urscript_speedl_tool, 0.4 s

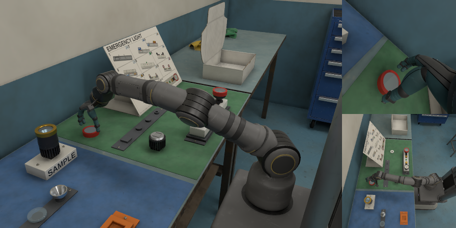R -283 544 931, 0 100 0, -81 0 59, 71, tips 13 -3 105, 20 81 105, 5 81 105. Base. Camera 1357, 1 47 88, 100 -1 0

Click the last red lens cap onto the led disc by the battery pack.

speedl(in_tool([0.001, 0.001, 0.020, 0.00, 0.00, 0.00]), a=5)
rq_move(131)
set_thumb([-0.002, 0.035, -0.001])
set_index([0.000, -0.039, 0.000])
set_middle([0.000, -0.038, -0.002])
set_base([0.000, 0.000, 0.000])
